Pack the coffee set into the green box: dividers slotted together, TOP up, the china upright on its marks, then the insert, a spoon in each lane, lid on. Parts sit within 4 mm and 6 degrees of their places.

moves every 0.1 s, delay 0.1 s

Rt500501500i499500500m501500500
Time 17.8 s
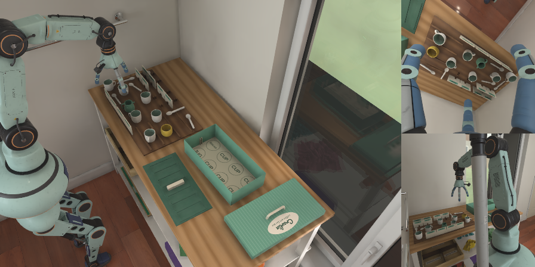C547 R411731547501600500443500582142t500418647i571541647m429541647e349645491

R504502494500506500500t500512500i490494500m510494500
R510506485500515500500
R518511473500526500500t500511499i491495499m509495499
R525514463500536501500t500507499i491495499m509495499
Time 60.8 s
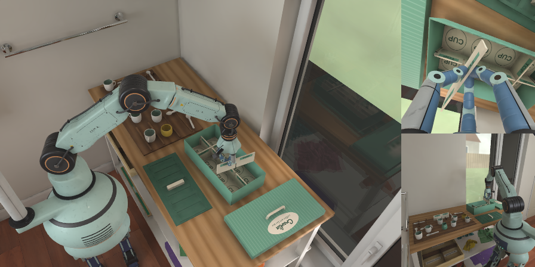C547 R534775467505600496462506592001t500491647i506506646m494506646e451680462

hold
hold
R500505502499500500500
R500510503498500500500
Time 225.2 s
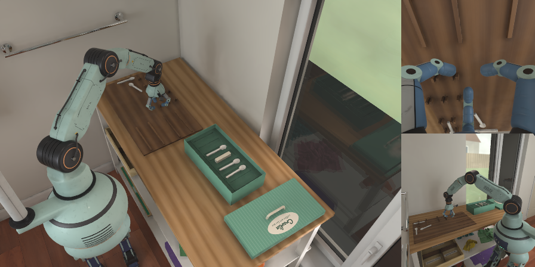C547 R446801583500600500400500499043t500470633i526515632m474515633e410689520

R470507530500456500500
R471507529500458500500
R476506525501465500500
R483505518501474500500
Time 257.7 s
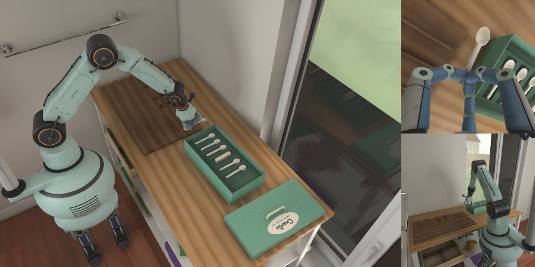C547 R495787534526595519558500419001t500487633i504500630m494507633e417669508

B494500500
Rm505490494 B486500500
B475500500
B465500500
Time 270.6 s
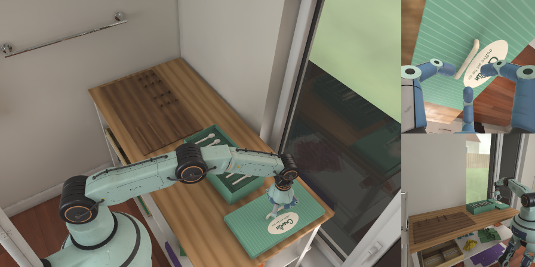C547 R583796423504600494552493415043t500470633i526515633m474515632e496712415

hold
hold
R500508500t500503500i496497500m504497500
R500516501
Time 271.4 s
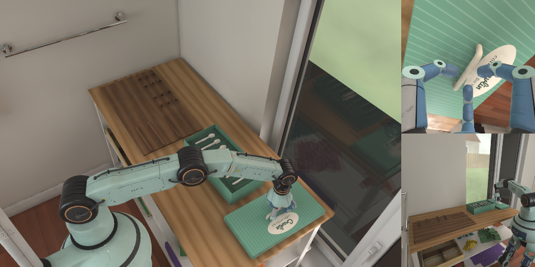C547 R583803423505600494552492415032t500475633i521512633m479512632e497716415

Rt500503500i496497500m504498500
Rt500504500i496497500m504498500
Rt500504500i496498500m504498500
Rt500504500i495498500m504498500
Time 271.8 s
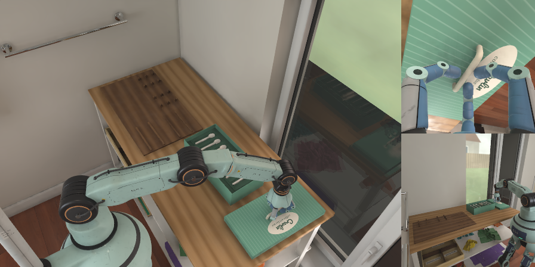C547 R583804423505600494552492415022t500479633i516509633m484509632e497716415

Rt500504500i495498500m504498500
Rt500504500i496497500m504497500
Rt500504500i496497500m504497500
Rt500500499i495497500m504497500
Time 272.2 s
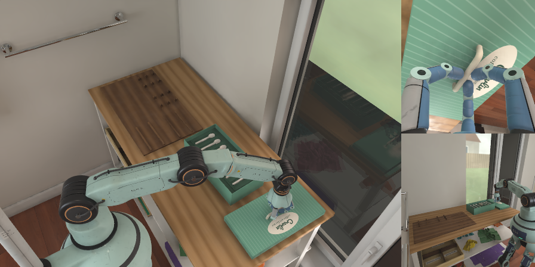C547 R583803423505600494552492415012t500484633i511507633m488507633e497716415

Rm505497500
Rt500499499i495497499
Ri495496499m505497500
Rt500501500i499499499m501499499
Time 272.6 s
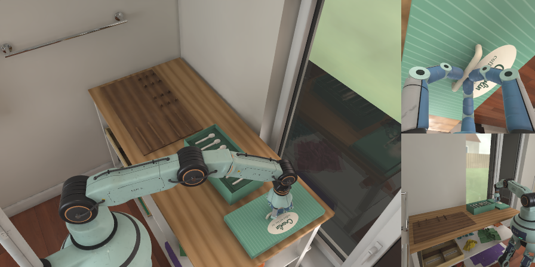C547 R583803423505600494552492415007t500483633i507505634m492505633e497716415

Rt500508496i491494492m509495492
R500499500t500515491i483490483m517490483
R500494500t500519486i478487476m522487476
R500488500m521487478
R500483500t500518487i479486477m521486478
R500482500500501500500
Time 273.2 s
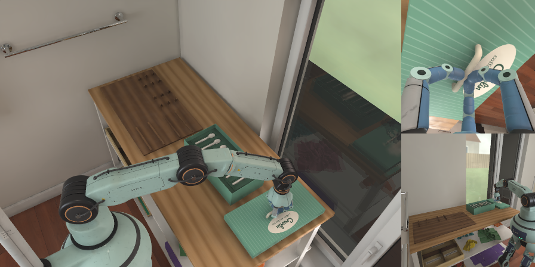C547 R583801423505600494552492415003t500485632i505505632m495505632e497715415

R500488500
hold
R500499500
hold
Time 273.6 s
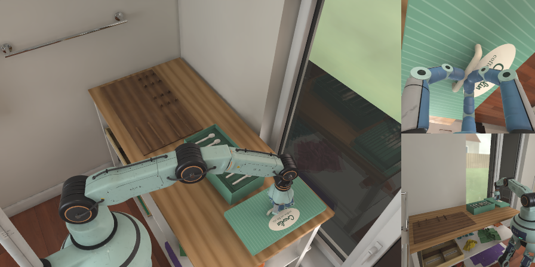C547 R583796423505600494551492414003t500485632i505505633m495505632e496712415

R500497500
R500487501500499500500
R499474502500498500500
R495462506500496500500m521486477
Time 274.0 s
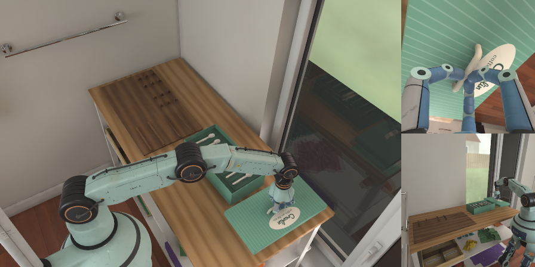C547 R583792424505600494552492415003t500485632i505505633m495505632e496711415

R491456511500493500500
R486458518500487500500
R480465525500482500500
R475474532500478500500
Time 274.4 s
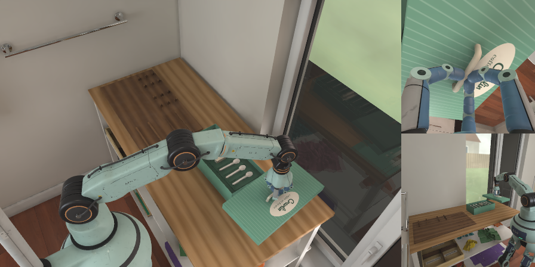C547 R578775430507600495564492424003t500485632i505505633m495505632e491698417

R472483535499475500500
R470491538499473500500
R470498538500473500500
R470502537500473500500
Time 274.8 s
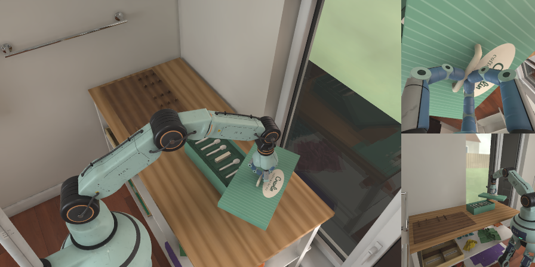C547 R566768446509600496588490454003t500485632i505505633m495505632e480684425

R470503538500473500500
R469503539500473500500
R469503538500473500500
R470503537500473500500
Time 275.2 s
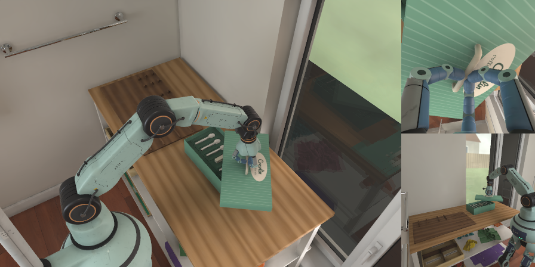C547 R552770463511599500599489494003t500485632i505505633m495505632e471677433

R471503537500473500500
R470503538501472500500
R471503537501473500500
R474503533500477500500
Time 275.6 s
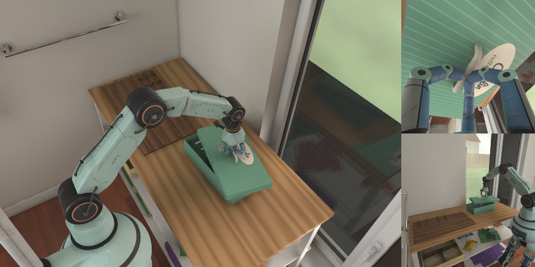C547 R539772480511599504593489535003t500485632i505505633m495505632e464674439

R478503528500481500500
R488505515501489500500
R496506504
R500505500
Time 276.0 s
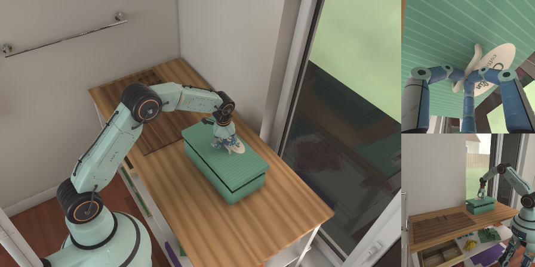C547 R532774490510599507582488556003t500485632i505505633m495505632e459673444

hold
R500501500
hold
hold
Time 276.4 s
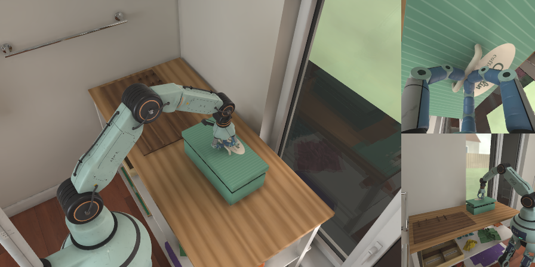C547 R532775490510599507582488555003t500485632i505505633m495505632e460674444

hold
R500503500
R500508500500500499500
R500510500
R500510500501500499500
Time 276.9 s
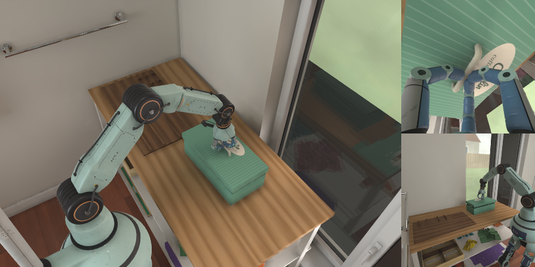C547 R532777490511599507582487555003t500485632i505505633m495505632e460674445

R500510500
R500510500
R499511500
R500512500
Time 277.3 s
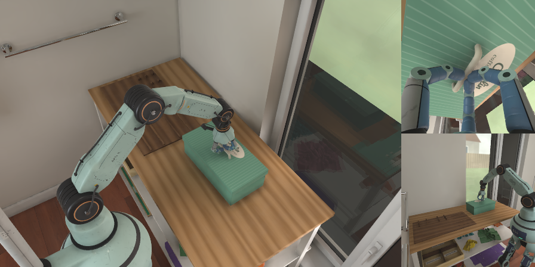C547 R532782490511599508582486555003t500485632i505505633m495505632e461676445

R500513500
R500513500
R500508500
hold
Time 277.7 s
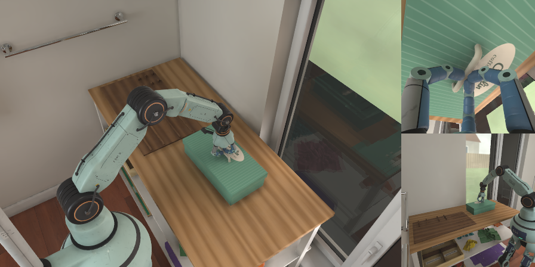C547 R532787490511599508582486555003t500486632i505504632m495505632e463678447

hold
Rt500515489i481488480m518488480
Rt500505496i494495491m505495491
Rt500494500i510504499m489504499
Rt500490501i516508500m483507500
Rt500488503m485507502
Rt500492502i511506502m490505502
